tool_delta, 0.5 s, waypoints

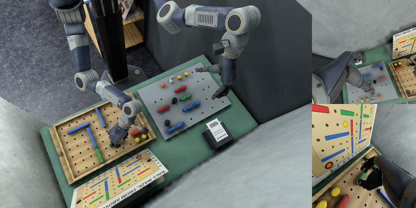R -98 936 173, 3 100 -5, -68 -1 -73, 29, tips 14 25 125, 24 69 126, 6 69 125, -10 40 64, -21 39 57. L 236 571 322, -40 91 11, -58 -34 74, 96, tips 15 12 123, 21 -106 124, 4 -106 125, -13 -107 122, -28 -104 102. Base. Camera 1035, 8 92 38, 100 -8 0

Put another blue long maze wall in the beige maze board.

R559312498505506439499t500500500i500500500m500500500r500500502l500500501 L500500500 B500500500
